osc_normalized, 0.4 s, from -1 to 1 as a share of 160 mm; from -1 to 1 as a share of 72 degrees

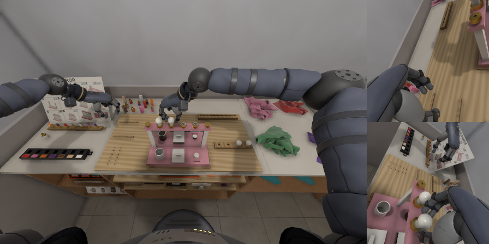R 492 54 1069, 0 0 -100, 33 94 0, 27, tips 14 25 124, 24 67 124, 6 67 125, -10 43 56, -22 42 51. L 563 357 1034, 1 0 -100, -64 77 0, 35, tips 16 -22 124, 23 -72 125, 6 -72 125, -10 -40 66, -21 -39 59. Base. Head 0 48. Camera 129 0 1454, 67 0 -74, 0 -100 0

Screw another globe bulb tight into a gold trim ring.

[0.006, 0.000, -0.002, -0.005, -0.001, 0.523, 0.46, 0.000, 0.000, 0.000, 0.000, 0.000, 0.000, 0.000, 0.000, 0.000, 0.000, 0.000, 0.000, 0.000, 0.000, 0.000, 0.000, 0.000, 0.000, 0.000, 0.000, 0.000, 0.27, 0.000, 0.000, 0.000, 0.000, 0.000, 0.000, 0.000, 0.000, 0.000, 0.000, 0.000, 0.000, 0.000, 0.000, 0.000, 0.000, 0.000, 0.000, 0.000, 0.000]
